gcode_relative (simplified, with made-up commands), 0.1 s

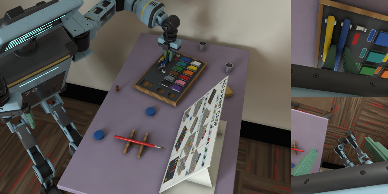R 404 -201 325, 0 0 -100, -52 -85 0, 110. L 247 661 36, -1 0 -100, 97 25 -1, 17. Base. Camera 1124 -297 1060, -52 47 -71, 68 74 -1

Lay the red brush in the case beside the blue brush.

T2 G91 G1 X0.0 Y0.1 Z6.3 A0.0 B0.0 C0.0 S25.3
